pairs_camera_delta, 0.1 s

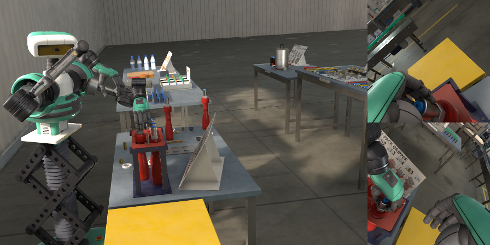R -303 -122 1579, 6 96 27, 100 -8 5, 38, tips 15 20 125, 21 73 126, 4 73 126, -12 74 122, -28 76 109. L -207 23 1727, 6 97 23, -13 -22 97, 20, tips 15 -30 124, 22 -66 125, 4 -65 126, -13 -59 122, -28 -61 110. Base. Camera 799, -5 -96 -28

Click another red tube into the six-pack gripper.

R: position x=+0 y=+0 z=+0 grip=+1 thumb thumb_x=+0 thumb_y=+0 thumb_z=+0 middle middle_x=+0 middle_y=+0 middle_z=+0 ring ring_x=+0 ring_y=+0 ring_z=+0 little little_x=+0 little_y=+0 little_z=+0 | L: position x=+1 y=+9 z=+2 rotation rx=+0.0 ry=+0.0 rz=+0.0 grip=-15 thumb thumb_x=+1 thumb_y=-23 thumb_z=-8 index index_x=-1 index_y=+15 index_z=-5 middle middle_x=+1 middle_y=+10 middle_z=-4 | base forward=+0 left=+0 turn_left=+0.0
